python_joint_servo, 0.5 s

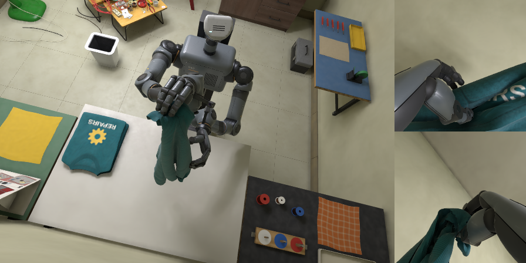R joints 100 27 -37 66 -33 -56 66, 658 -40 840, 97 -23 9, -9 2 100, 2, tips 15 40 122, 25 58 125, 6 58 129, -13 48 121. L joints 50 13 -24 107 -25 -64 139, 660 36 538, 76 -61 21, -62 -78 -1, 51, tips 17 -13 124, 27 -80 125, 6 -81 124, -16 -82 121. Torso joints 620. Base. Camera 896 24 1324, -40 3 -92, -24 96 13
right.servo_j([1.747, 0.468, -0.653, 1.155, -0.578, -0.978, 1.156])
right.gripper.move(0.002)
right.move_thumb(0.015, 0.040, 0.122)
right.move_index(0.025, 0.058, 0.125)
right.move_middle(0.006, 0.058, 0.129)
right.move_ring(-0.013, 0.048, 0.121)
left.servo_j([0.879, 0.226, -0.426, 1.869, -0.445, -1.118, 2.435])
left.gripper.move(0.051)
left.move_thumb(0.017, -0.013, 0.124)
left.move_index(0.027, -0.080, 0.125)
left.move_middle(0.006, -0.081, 0.124)
left.move_ring(-0.016, -0.082, 0.121)
torso.move(0.620)
base.move(0.000, 0.000, 0.000)

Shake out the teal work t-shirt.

right.gripper.move(0.000)
right.move_thumb(0.023, 0.077, 0.100)
right.move_index(0.022, 0.034, 0.113)
right.move_middle(0.006, 0.036, 0.117)
right.move_ring(-0.012, 0.049, 0.121)
left.servo_j([0.879, 0.226, -0.426, 1.871, -0.445, -1.119, 2.434])
left.gripper.move(0.052)
left.move_thumb(0.017, -0.012, 0.124)
left.move_index(0.027, -0.081, 0.125)
